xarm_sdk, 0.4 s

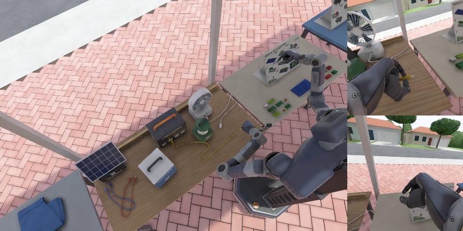R 580 -372 367, 43 41 -80, 87 -44 25, 0, tips 15 35 125, 16 58 125, 6 43 74, -10 40 66, -22 39 60. L 391 -6 91, 10 -43 -90, -99 -3 -10, 1, tips 18 -35 106, 19 -56 108, 6 -45 62, -10 -43 56, -22 -42 51. Base. Camera 90 669 1426, 47 -17 -87, -53 -84 -13
right.set_servo_cartesian([580.1, -371.6, 367.2, 162.9, -32.9, 72.7])
right.set_gripper_position(4)
right.move_thumb(15.0, 35.2, 124.8)
right.move_index(15.8, 58.0, 125.5)
right.move_middle(6.4, 43.5, 74.3)
right.move_ring(-9.7, 40.0, 66.1)
right.move_little(-21.6, 39.3, 59.7)
left.set_servo_cartesian([391.4, -6.2, 91.0, -173.9, -25.2, -90.6])
left.set_gripper_position(9)
left.move_thumb(17.6, -34.8, 106.3)
left.move_index(18.7, -56.3, 108.0)
left.move_middle(6.4, -45.3, 62.5)
left.move_ring(-9.8, -42.7, 56.0)
left.move_little(-21.9, -41.9, 50.8)
base.move(0.0, 0.0, 0.0)

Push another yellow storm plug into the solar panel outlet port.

right.set_servo_cartesian([580.5, -366.6, 368.6, 162.8, -32.6, 72.9])
right.set_gripper_position(6)
right.move_thumb(14.9, 35.5, 124.7)
right.move_index(15.7, 58.0, 125.3)
right.move_ring(-9.8, 40.2, 66.0)
right.move_little(-21.5, 39.2, 59.7)
left.set_servo_cartesian([391.7, -2.8, 91.0, -174.0, -25.5, -90.6])
left.set_gripper_position(0)
left.move_thumb(18.5, -41.9, 103.2)
left.move_index(19.8, -50.2, 104.8)
left.move_middle(6.4, -45.0, 63.3)
left.move_ring(-9.9, -42.2, 56.3)
left.move_little(-21.3, -41.1, 51.6)
base.move(10.5, 69.3, 0.0)
